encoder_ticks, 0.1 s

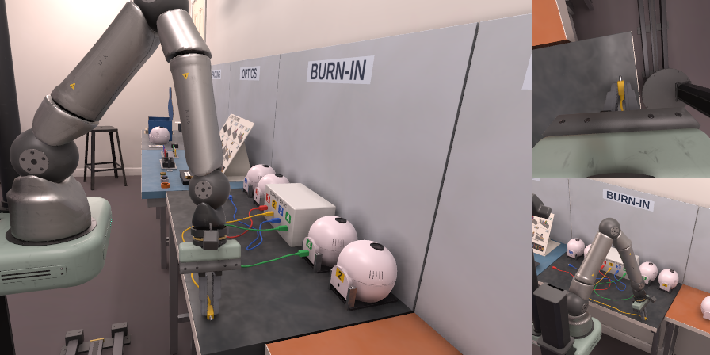R joints 8 32 -26 135 -1 9 66, 336 -240 16, -2 -26 -97, -100 8 0, 11. Torso joints 505. Base. Camera 225 -768 425, 35 90 -27, 94 -34 7
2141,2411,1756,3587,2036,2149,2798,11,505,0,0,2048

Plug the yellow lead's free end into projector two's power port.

2147,2392,1761,3587,2014,2154,2769,0,505,0,0,2048
